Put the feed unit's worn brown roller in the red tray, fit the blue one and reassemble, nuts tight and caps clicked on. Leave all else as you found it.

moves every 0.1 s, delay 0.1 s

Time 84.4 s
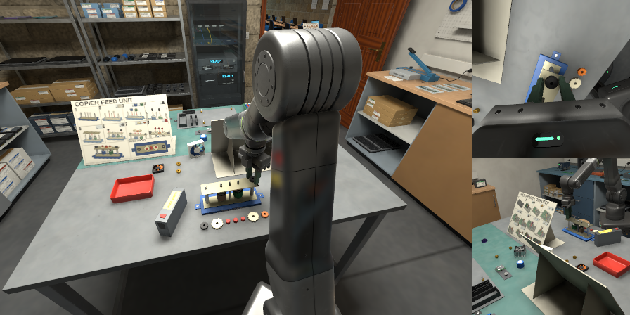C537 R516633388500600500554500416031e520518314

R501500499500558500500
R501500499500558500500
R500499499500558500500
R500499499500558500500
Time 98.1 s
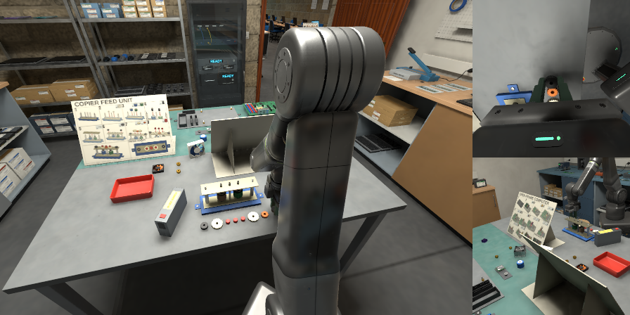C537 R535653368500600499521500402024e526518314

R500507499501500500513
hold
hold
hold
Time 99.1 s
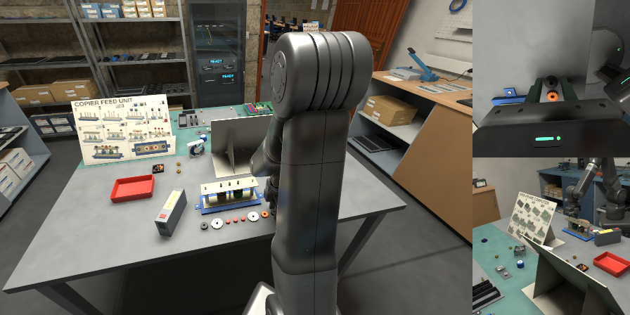C537 R535655367500600500521500402037e525520317

R498462500
R495454501
R489452503
R481455506
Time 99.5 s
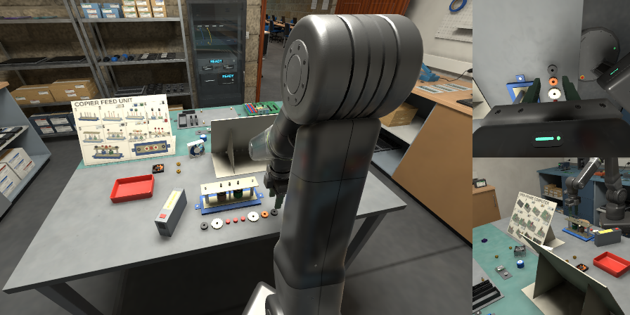C537 R533638368500600501522501402055e527515304

R470466511
R461477514
R455489517
R453497517
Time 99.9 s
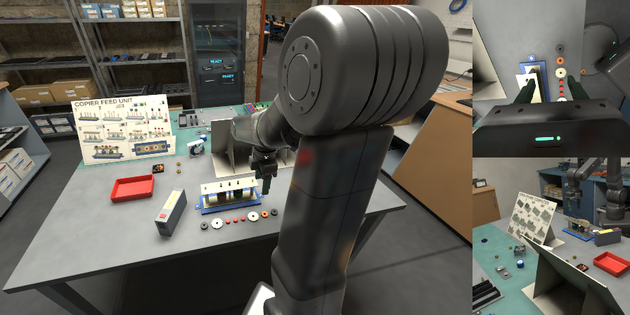C537 R519624374500600500521500402065e525513297

R453501517
R455503516
R464508513
R475514509
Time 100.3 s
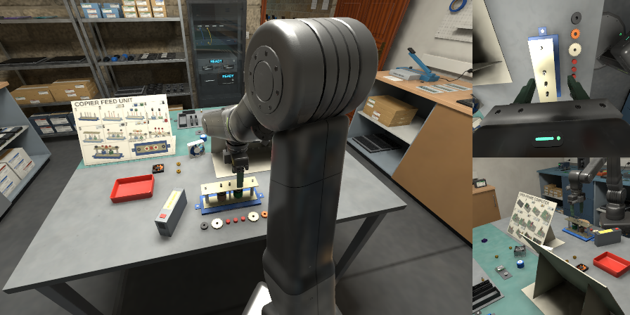C537 R499625381501600500521500402065e518516304

R487521504
R497525501
R501518499
R501508499
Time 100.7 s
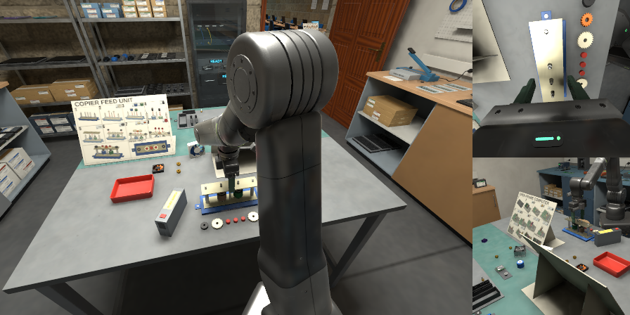C537 R494634383500600500521500402065e513519311

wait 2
R501499499500500500460
R501499499500500500460
R501499500500500500460
hold
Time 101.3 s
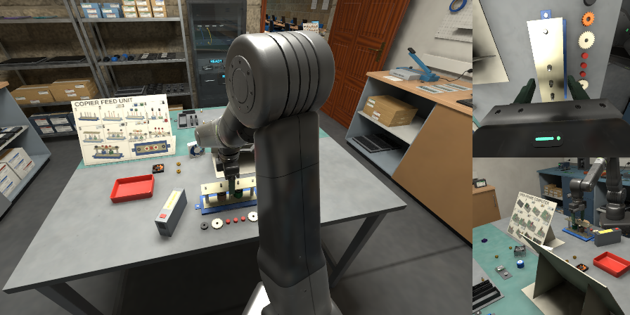C537 R494635383500600500521500402065e512519312

R500500499500500500460
R500500499500500500490
R500500499500500500490
R501500499500500500490
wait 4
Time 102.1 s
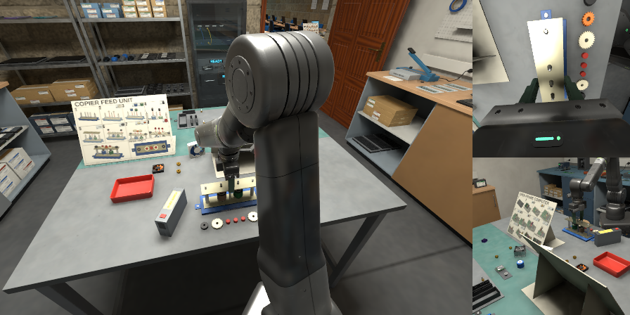C537 R494635383500600500521500402052e512519312

R501487499
R503474499
R512472498
R524479497
R538488496
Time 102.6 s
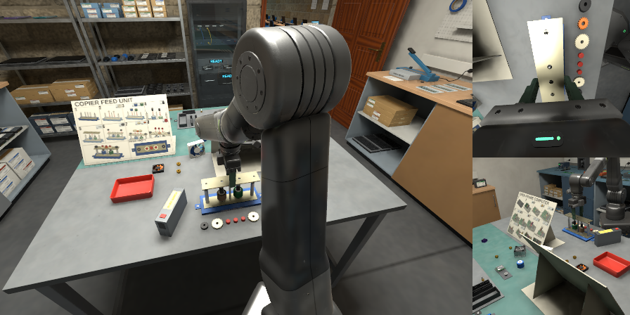C537 R497627382500600500522500402052e515517308

R548495495
R551498495
R552499494
R552499494
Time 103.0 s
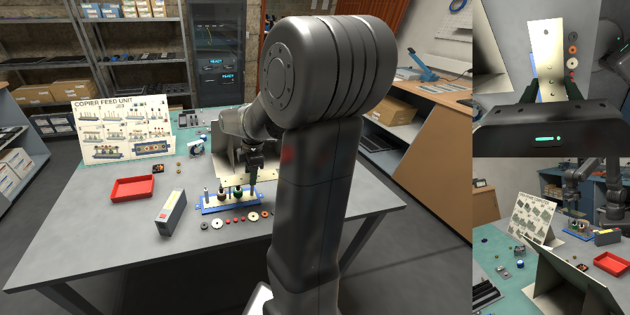C537 R515624381499600500521500402052e522515303

R552499494
R552499495
R552499495
R552499494
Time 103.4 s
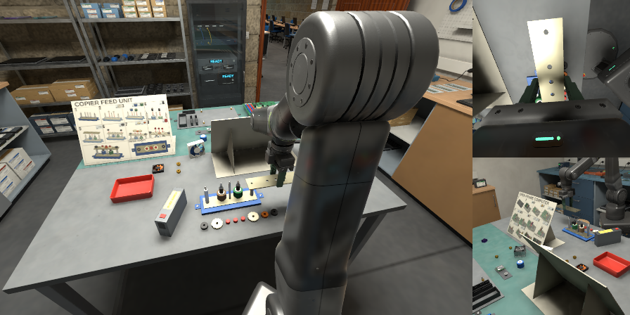C537 R538624378499600500521500402052e528514302

R551501494
R548510495
R542522496
R530535497
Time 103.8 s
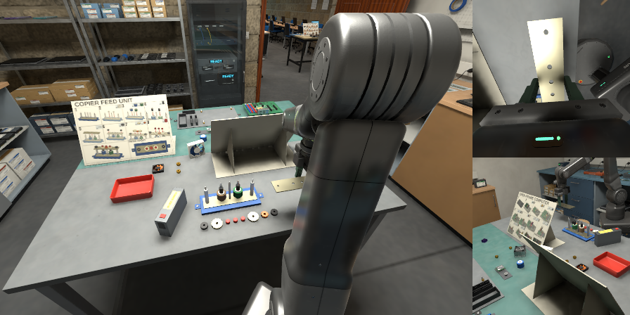C537 R559626376499600500521500402052e534515304

R518544498
R508547499
R503544500
R500535500
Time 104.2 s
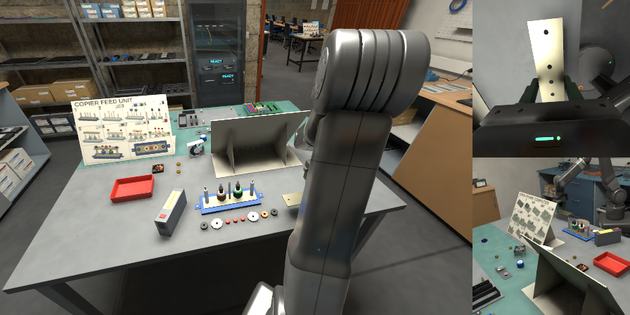C537 R569644375500600500521500402052e539520317

R499526499
R499515499
R500506499500500500514
hold
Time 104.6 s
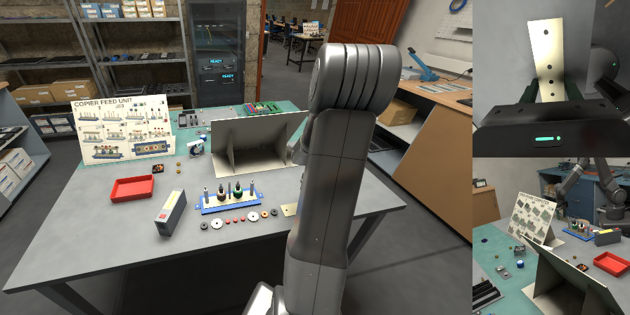C537 R569656375500600500521500402052e541524326

hold
R500500499
hold
R500500499
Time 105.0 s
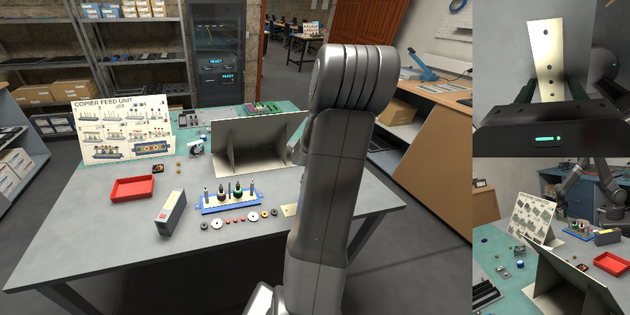C537 R569657375500600500522500402066e542524326

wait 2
R500487499
R499473499500500500462
R497459499
R494451500
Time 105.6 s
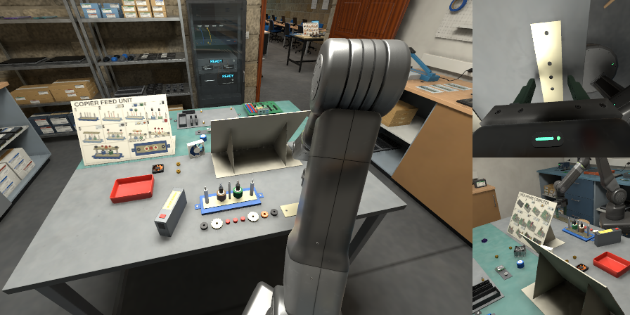C537 R569649375500600500521500402066e541522322

R487449500
R478453500
R465465501
R454479503
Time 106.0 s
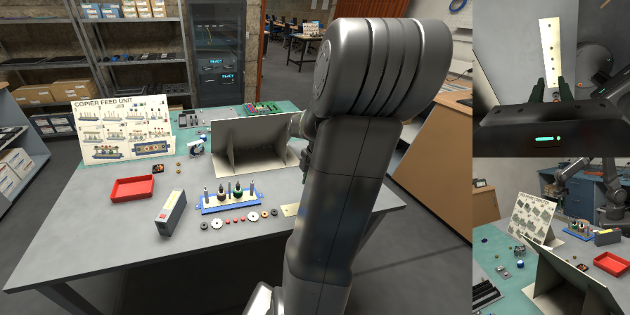C537 R561628376500600500521500402028e535516307

R448491503
R446497503
R446500503
R446501503
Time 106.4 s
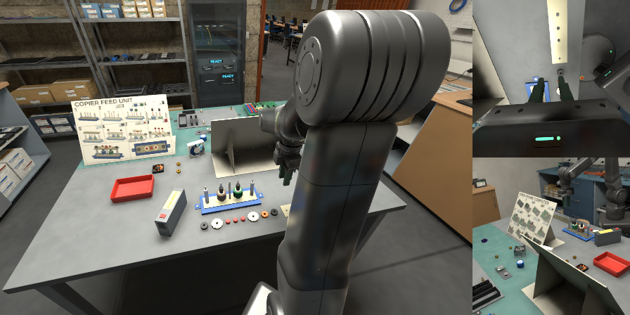C537 R539624377501600500521500402028e529514301

R446501503
R445501503
R445501503
R446501504
